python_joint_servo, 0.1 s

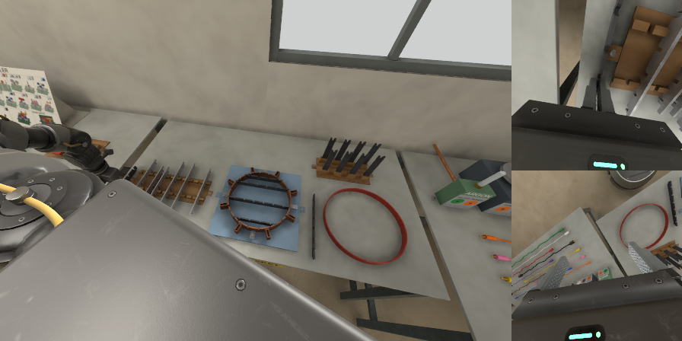R joints -14 138 17 106 -71 43 127, 418 -475 461, 0 0 -100, 0 100 0, 110. L joints 83 96 -133 75 -42 12 -88, 175 763 23, 0 1 -100, 31 -95 -1, 5. Torso joints 784. Base. Head 30 53. Camera 115 38 692, 52 30 -80, 50 -87 0
right.servo_j([-0.239, 2.402, 0.297, 1.859, -1.242, 0.745, 2.222])
right.gripper.move(0.110)
left.servo_j([1.457, 1.677, -2.320, 1.307, -0.728, 0.204, -1.540])
left.gripper.move(0.005)
torso.move(0.784)
base.move(0.000, 0.000, 0.000)
head.move(0.524, 0.925)

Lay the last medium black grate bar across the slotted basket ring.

right.servo_j([-0.237, 2.400, 0.295, 1.859, -1.243, 0.744, 2.220])
left.servo_j([1.468, 1.749, -2.164, 1.351, -0.890, 0.150, -1.606])
left.gripper.move(0.000)
